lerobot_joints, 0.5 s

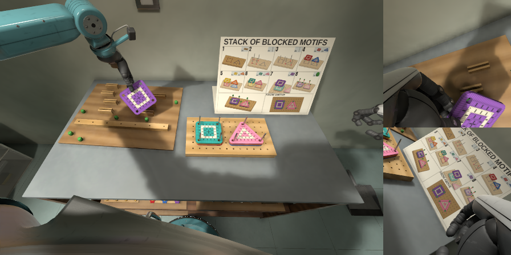R joints 79 71 -76 70 123 -56 -60, 556 -452 122, 8 9 -99, 71 69 12, 9, tips 18 30 107, 18 64 107, 7 43 74. L joints 106 61 -97 96 85 -81 73, 520 334 164, -32 -33 -89, -73 -52 45, 0, tips 16 -38 124, 23 -53 125, 8 -52 125. Torso joints 258. Base. Head 14 55. Camera 158 17 521, 56 14 -82, 24 -97 0
{"right_j1.pos": 79.1, "right_j2.pos": 70.7, "right_j3.pos": -75.6, "right_j4.pos": 69.6, "right_j5.pos": 123.0, "right_j6.pos": -55.6, "right_j7.pos": -59.9, "right_grip.pos": 10, "right_thumb_x.pos": 17.7, "right_thumb_y.pos": 29.5, "right_thumb_z.pos": 106.5, "right_index_x.pos": 17.7, "right_index_y.pos": 64.4, "right_index_z.pos": 107.4, "right_middle_x.pos": 6.6, "right_middle_y.pos": 43.4, "right_middle_z.pos": 73.9, "left_j1.pos": 106.1, "left_j2.pos": 60.8, "left_j3.pos": -97.4, "left_j4.pos": 95.6, "left_j5.pos": 84.6, "left_j6.pos": -81.0, "left_j7.pos": 73.3, "left_grip.pos": 0, "left_thumb_x.pos": 15.6, "left_thumb_y.pos": -38.2, "left_thumb_z.pos": 123.8, "left_index_x.pos": 23.0, "left_index_y.pos": -53.4, "left_index_z.pos": 125.2, "left_middle_x.pos": 7.7, "left_middle_y.pos": -52.3, "left_middle_z.pos": 124.7, "t1.pos": 258.0, "forward.pos": 0.0, "left.pos": 0.0, "turn_left.pos": 0.0, "pan.pos": 14.0, "tilt.pos": 55.0}

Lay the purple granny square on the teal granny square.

{"right_j1.pos": 78.8, "right_j2.pos": 70.4, "right_j3.pos": -75.6, "right_j4.pos": 69.2, "right_j5.pos": 123.2, "right_j6.pos": -55.5, "right_j7.pos": -60.2, "right_grip.pos": 10, "right_thumb_x.pos": 17.6, "right_thumb_y.pos": 29.5, "right_thumb_z.pos": 106.6, "right_index_x.pos": 17.7, "right_index_y.pos": 64.4, "right_index_z.pos": 107.4, "right_middle_x.pos": 6.6, "right_middle_y.pos": 43.7, "right_middle_z.pos": 73.5, "left_j1.pos": 103.9, "left_j2.pos": 56.4, "left_j3.pos": -96.2, "left_j4.pos": 95.7, "left_j5.pos": 98.2, "left_j6.pos": -79.1, "left_j7.pos": 92.1, "left_grip.pos": 0, "left_thumb_x.pos": 16.9, "left_thumb_y.pos": -56.6, "left_thumb_z.pos": 116.3, "left_index_x.pos": 21.4, "left_index_y.pos": -45.3, "left_index_z.pos": 122.2, "left_middle_x.pos": 5.8, "left_middle_y.pos": -42.8, "left_middle_z.pos": 119.8, "t1.pos": 260.0, "forward.pos": 0.0, "left.pos": 0.2, "turn_left.pos": 0.0, "pan.pos": 13.9, "tilt.pos": 55.0}
